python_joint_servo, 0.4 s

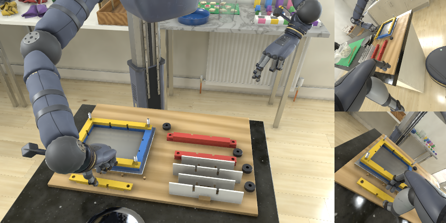R joints 48 55 -56 53 -84 104 38, 439 -475 53, 0 0 -100, -70 72 0, 27, tips 15 25 124, 24 68 126, 7 67 125, -10 40 66, -21 39 60. L joints 57 58 -70 107 101 -63 -55, 439 180 147, 0 0 -100, 5 100 0, 96, tips 15 12 123, 24 -105 124, 6 -106 125, -10 -40 67, -21 -39 60. Torso joints 875. Base. Camera 930 -574 635, -65 43 -62, 56 83 -2
right.servo_j([0.837, 0.956, -0.982, 0.918, -1.465, 1.807, 0.671])
right.gripper.move(0.027)
right.move_thumb(0.015, 0.025, 0.124)
right.move_index(0.024, 0.068, 0.126)
right.move_middle(0.007, 0.067, 0.125)
right.move_ring(-0.010, 0.040, 0.066)
right.move_little(-0.021, 0.039, 0.060)
left.servo_j([0.992, 1.010, -1.222, 1.866, 1.756, -1.095, -0.953])
left.gripper.move(0.096)
left.move_thumb(0.015, 0.012, 0.123)
left.move_index(0.024, -0.105, 0.124)
left.move_middle(0.006, -0.106, 0.125)
left.move_ring(-0.010, -0.040, 0.067)
left.move_little(-0.021, -0.039, 0.060)
torso.move(0.875)
base.move(0.000, 0.000, 0.000)

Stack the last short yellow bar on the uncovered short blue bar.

right.servo_j([0.825, 0.912, -0.999, 0.844, -1.488, 1.773, 0.628])
right.move_little(-0.021, 0.039, 0.059)
left.servo_j([0.992, 1.011, -1.222, 1.866, 1.756, -1.095, -0.953])
left.move_index(0.024, -0.106, 0.124)
left.move_middle(0.005, -0.106, 0.125)
